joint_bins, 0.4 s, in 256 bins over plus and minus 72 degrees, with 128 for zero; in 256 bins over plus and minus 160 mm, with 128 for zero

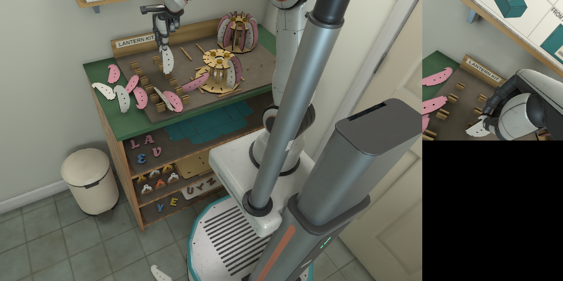R joints -15 9 108 -34 35 31, 659 133 1055, 0 0 -100, 99 -11 0, 1, tips 22 55 176, 34 77 178, 9 77 178, -14 58 84, -30 58 75. Torso joints 533. Base. Camera -336 526 1699, 55 -37 -75, -49 -87 7

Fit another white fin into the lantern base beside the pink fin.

129 127 128 129 129 126 0 128 129 127 128 127 128 128 128 128 127 128 126 127 129 126 128 128 128 128
